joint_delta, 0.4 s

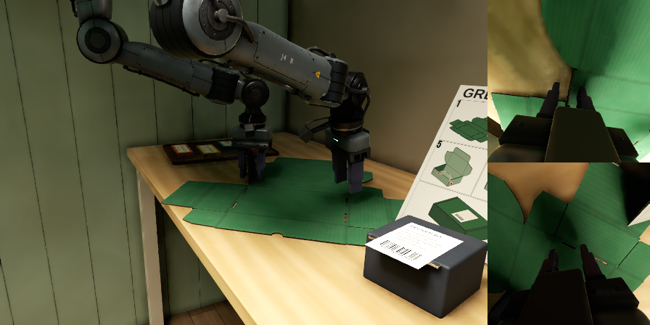R joints 12 -2 -14 65 -6 -65 27, 512 -112 55, 20 9 -98, -10 -99 -11, 45. L joints 0 -2 -21 75 7 -76 62, 389 112 27, -1 0 -100, 74 -67 -1, 36. Torso joints 631. Base. Camera -31 -716 322, 41 87 -28, 90 -43 0

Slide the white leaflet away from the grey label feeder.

R475560522547524456506505 L503498502485499512499464 B500500500
